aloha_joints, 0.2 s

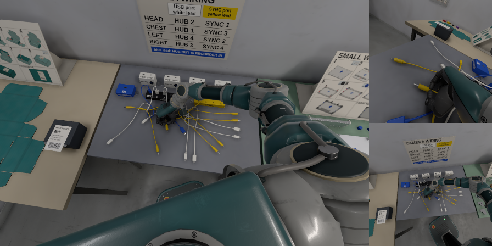R joints 46 32 -83 70 106 -45 -56, 453 -35 -4, -28 9 -96, 26 97 1, 0, tips 17 37 106, 19 52 108, 7 45 63, -10 43 56, -22 42 51. Torso joints 843. Base. Head -18 65. Camera 111 -22 742, 39 -13 -91, -31 -95 0
[0.796, 0.564, -1.440, 1.215, 1.843, -0.794, -0.975, 0.00, 0.017, 0.037, 0.106, 0.019, 0.052, 0.108, 0.007, 0.045, 0.063, -0.010, 0.043, 0.056, -0.022, 0.042, 0.051, 0.843, 0.000, 0.000, 0.000, -0.316, 1.142]

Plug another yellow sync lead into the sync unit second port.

[0.797, 0.563, -1.440, 1.216, 1.843, -0.795, -0.974, 0.00, 0.018, 0.044, 0.103, 0.020, 0.046, 0.104, 0.007, 0.045, 0.064, -0.010, 0.043, 0.057, -0.022, 0.041, 0.052, 0.843, 0.000, 0.000, 0.000, -0.316, 1.142]
